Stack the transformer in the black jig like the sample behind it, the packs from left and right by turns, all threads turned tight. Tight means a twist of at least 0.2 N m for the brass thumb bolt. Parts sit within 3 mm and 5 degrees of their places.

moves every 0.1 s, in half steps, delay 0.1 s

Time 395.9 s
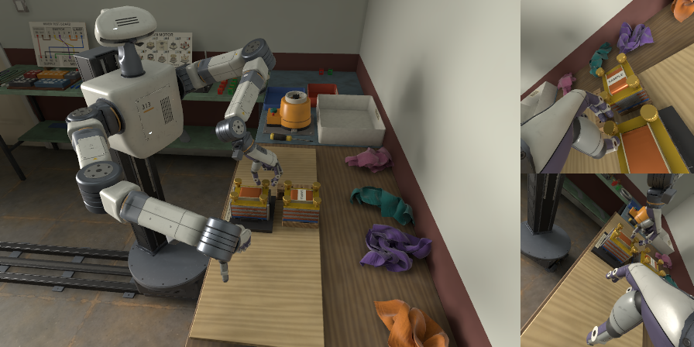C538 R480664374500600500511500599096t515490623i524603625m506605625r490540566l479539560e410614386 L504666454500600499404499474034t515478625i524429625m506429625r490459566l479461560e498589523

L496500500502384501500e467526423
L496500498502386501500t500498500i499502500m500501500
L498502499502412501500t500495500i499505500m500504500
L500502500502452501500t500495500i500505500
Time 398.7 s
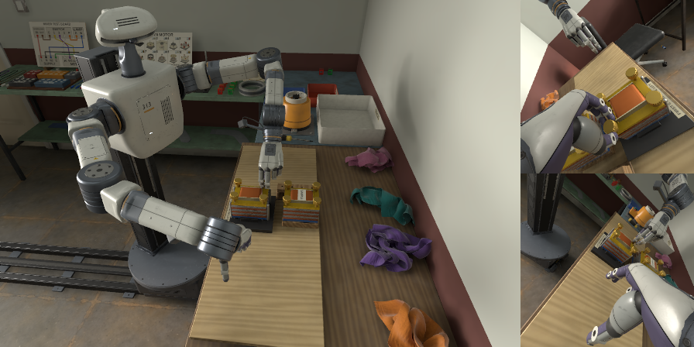C538 R480664374500600500511500599096t515490623i524603625m506605625r490540566l479539560e410614386 L504666454500600500518500598018t515470624i524437625m505438625r490457556l478458551e509602557

L498500499500588500500t503469487i497517494m500512494
L498500499500600500500i497516494
L498500499500610500500e490530407
L498500499500616500500
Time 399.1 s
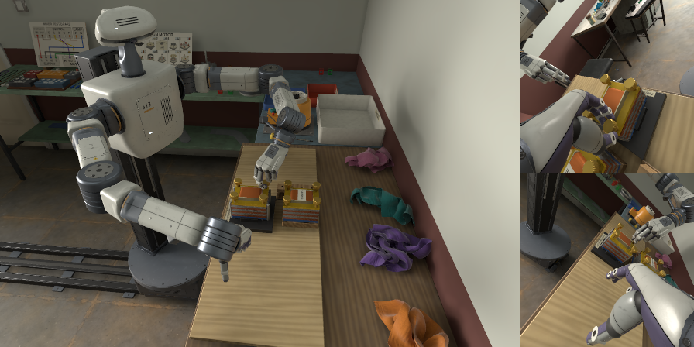C538 R480664374500600500511500599096t515490623i524603625m506605625r490540566l479539560e410614386 L504667454500600500580500560017t515469624i524437625m505438624r490457556l478458551e509616544

L496500498500618500500
L498500499500618500500e461494379
L497500501501616498500
L497498501501610498500
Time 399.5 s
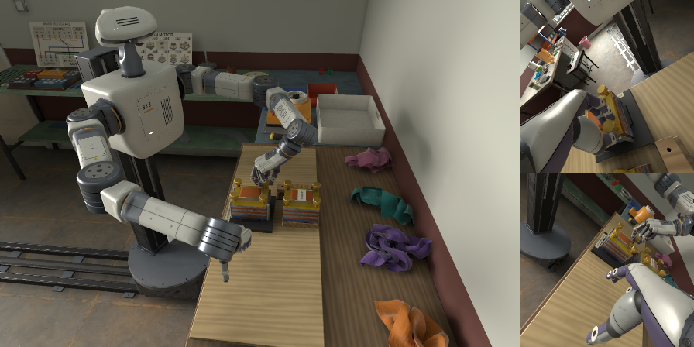C538 R480664374500600500511500599096t515490623i524603625m506605625r490540566l479539560e410614386 L504667453499600499600501491017t515469624i524437625m505438624r490457556l478458551e505617527

Re502500501 L497500501503600499500t502474490i497515495m500510496e453474419
L497498501503534499500t501489497i499506498m500504498e480468471
L497498501503452497500t500501500i500499500m500499500
L499500502503400499500t499502500i500497500m500497500e542500581
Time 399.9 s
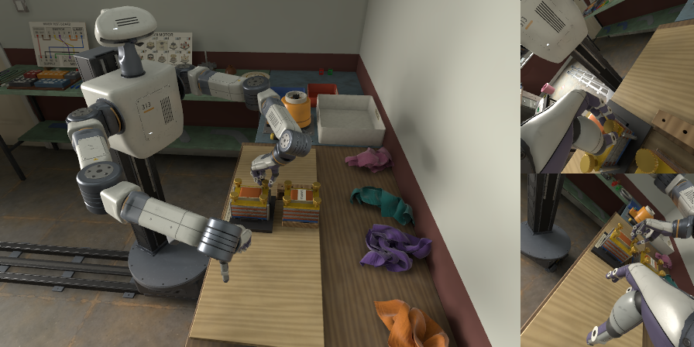C538 R480664374500600500511500599096t515490623i524603625m506605625r490540566l479539560e410614386 L504667453499600499591501459019t516471625i525437625m505438624r490457556l478458551e499613515

L499500502503386499500t500504500i500495500m500495500
L501500503503384499500t500507500i500492500m500491501r500502503l500501503e545496617
L499500502500384500500i500494500m501494501r500501503
L501498503500384500500t500504500r500502507l501502506e527476618
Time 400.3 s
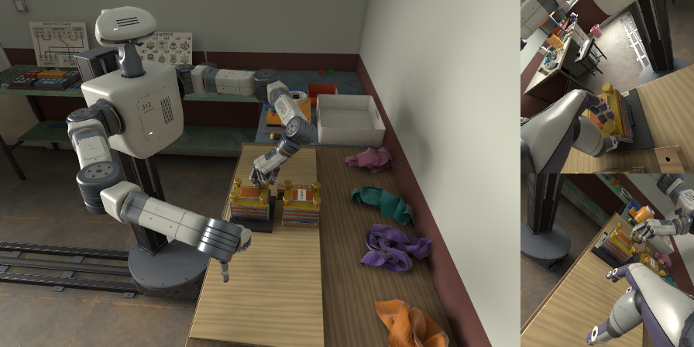C538 R480664374500600500511500599096t515490623i524603625m506605625r490540566l479539560e410614386 L504667453499600500596500527031t515476625i524431625m505431625r490458557l478459552e506613530

L501500503500384500500t500501500i499499500m501499500r500500504l500501504
L502500501501394498500t500499500r500501502l500500503e505448586
L500500500500402500500r500500502l500500502
L498498499498414499500e487416534
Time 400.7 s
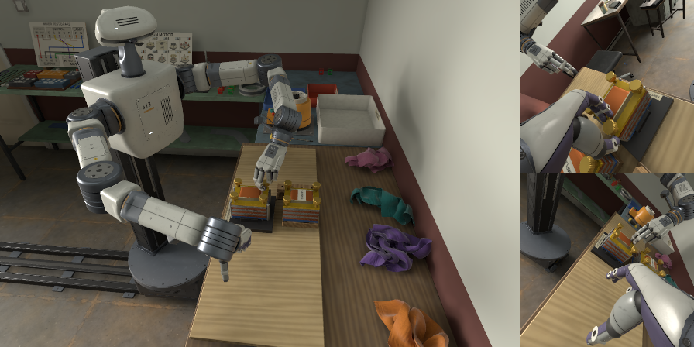C538 R480664374500600500511500599096t515490623i524603625m506605625r490540566l479539560e410614386 L504667453500600501549500587035t515478625i524428625m506429625r490459562l478460557e510606551

L499500502498426499500r500500502e479404508
L500500500500438500500r500500502l501500501
L498500499500444500500
L500500500500446500500
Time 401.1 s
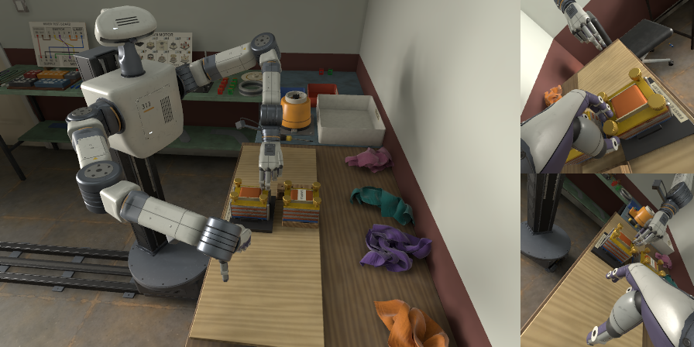C538 R480664374500600500511500599096t515490623i524603625m506605625r490540566l479539560e410614386 L504667453500600500495500600034t515478625i523428625m506429625r490459565l479460559e504584552

L500498500500446500500r500501501l500501501e453416454
L500500500502448501500e471456467
L500500500502448501500e495496487
L502500501500446500500e514524498
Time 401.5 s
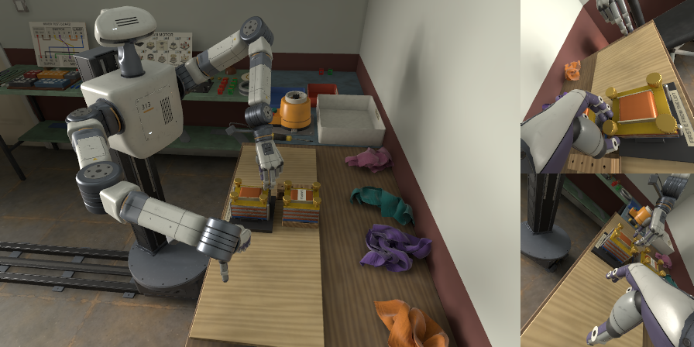C538 R479664374500600500511500599096t515490623i524603625m506605625r490540566l479539560e410614386 L503666454500600501464499593034t515478625i523428625m506429625r490460566l478461560e498573546

L502500501500432500500e517532488
L501500498500408500500
L499500497500392500500
L498500495501386498500e483516413
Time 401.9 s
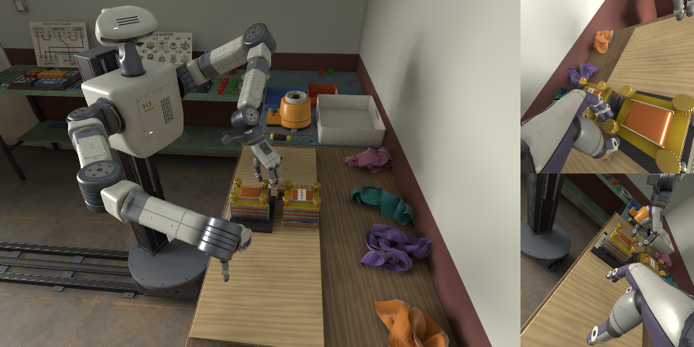C538 R480664374500600500511500599096t515490623i524603625m506605625r490540566l479539560e410614386 L504667454499600500420499561034t515478625i523428625m506429625r490460566l478461560e500578542

L499500497501384498500e501558421
L500502500502384501500e502572424
L501504503502386501500
L497502501502384501500
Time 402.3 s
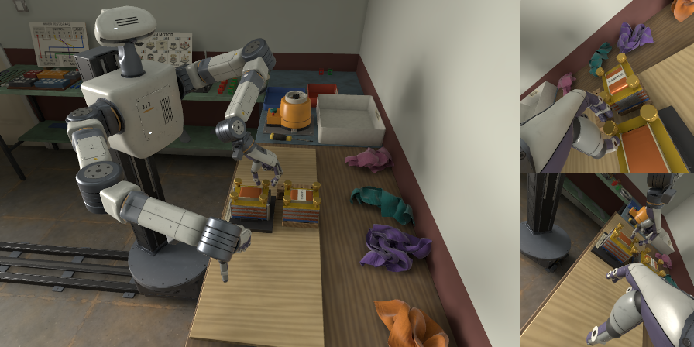C538 R480664374500600500511500599096t515490623i524603625m506605625r490540566l479539560e410614386 L504666454500600499401500483034t515478625i523428625m506429625r490460566l478461560e499586527

L496500498502386501500e468526426
L498500499502386501500t500498500i500501500m500501500
L500500500502412501500t500494500i500505500m500505500
L500502500501452503500
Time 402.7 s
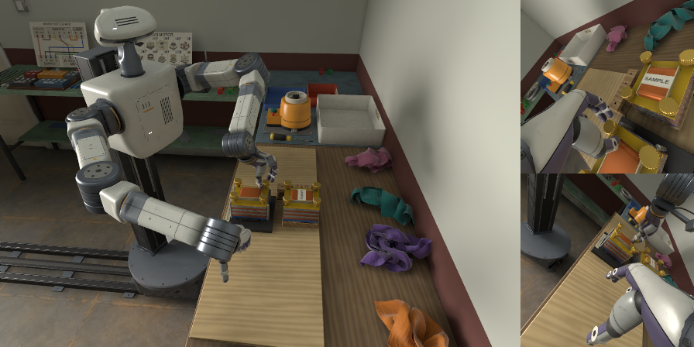C538 R479664374500600500511500599096t515490623i524603625m506605625r490540566l479539560e410614386 L504666453500600500444500417033t515477625i523429625m506429625r490460566l478461560e494593512

L500500500500484500500t500495500i500505500m500505500
L499500502500496500500t500495500i500505500m500505500
Lt500500499i500505500m500505500
Li500506500m500505500
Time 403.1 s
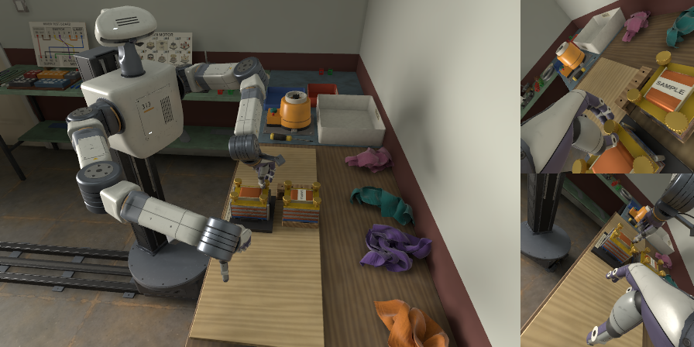C538 R480664374500600500511500599096t515490623i524603625m506605625r490540566l479539560e410614386 L504666454499600500455500410022t515472625i524435626m506436625r490460566l478461560e493596509

L500502500t500496499i500502499m500501499
L499502497500524500500t501483496i499506498m500505498r500500498l501499498
L499500497498560499500t503471491i498511496m499510495r500500497
L500500500498584499500t503468488i498515495m499514494l501499497
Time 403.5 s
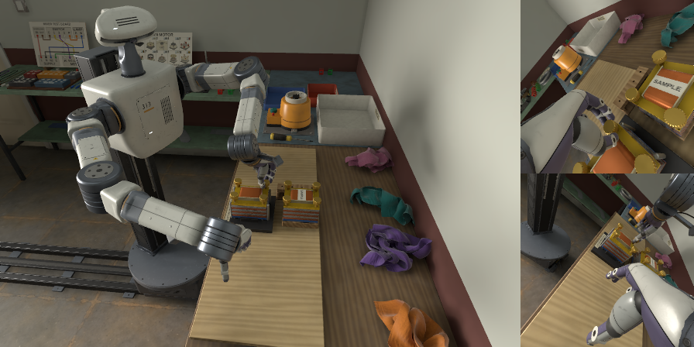C538 R480664374500600500511500599096t515490623i524603625m506605625r490540566l479539560e410614386 L504667453499600501445500416019t515471624i524436626m506437625r490460565l479461559e493596509

L502500501500590500500i498516494r500500497l501500497
L502500501500592500500i497517494r500500497
L502500501500592500500l500500498e523474561
L502500501499592502500r500500497l500500498
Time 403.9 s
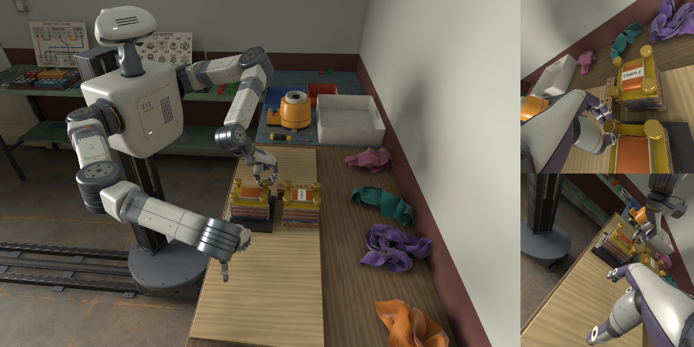C538 R480664374500600500511500599096t515490623i524603625m506605625r490540566l479539560e410614386 L503667454500600500406500466017t516469624i524437625m505438625r490460561l479461556e497591519

L501500498499592502500e524484573
L501500498498592499500r500499497l500499498
L500500500498592499500
L501500498500592500500e523506581
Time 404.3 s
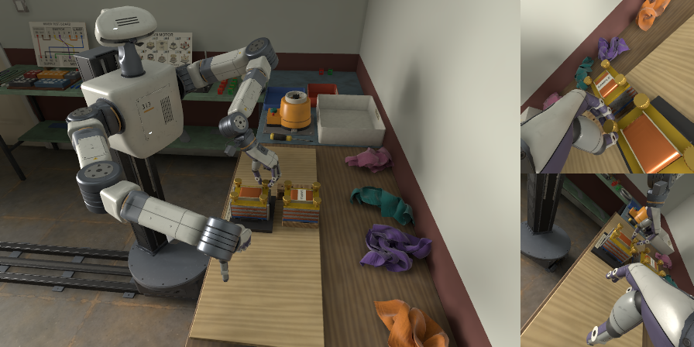C538 R480664374500600500511500599096t515490623i524603625m506605625r490540566l479539560e410614386 L504667454500600500405500531017t516469624i523437625m505438625r490460558l479460553e502587534

L501500498499592502500r500499498l500499498
L501500498499592502500e514510570
L498500499499592502500t501474490i498514495m500511495e507504556
L498500499498586499500t501477492i499513496m501510496r499499499l500499499e501498536
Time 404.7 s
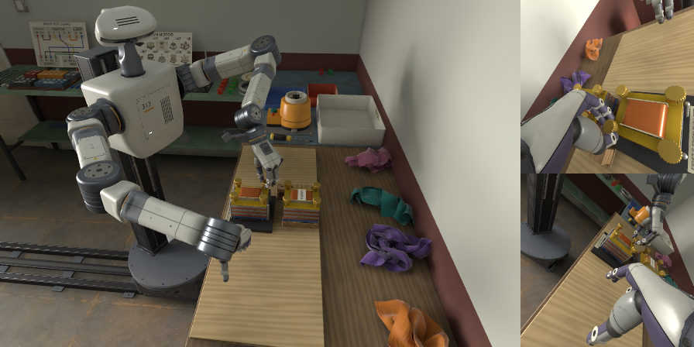C538 R480664374500600500511500599096t515490623i524603625m506605625r490540566l479539560e410614386 L504667454499600501451499587017t516469624i523437625m505438625r490459556l478459551e506589552

L499500497498574499500t501474490i498514495m501511495r499498500
L499500497498568499500t502470487i498516494m500513494e512540521
L499500497497568501500t501472489i498515495m500512494r500499500e521580521
L499500497499570502500t502469487i498516494m499514493e522606514
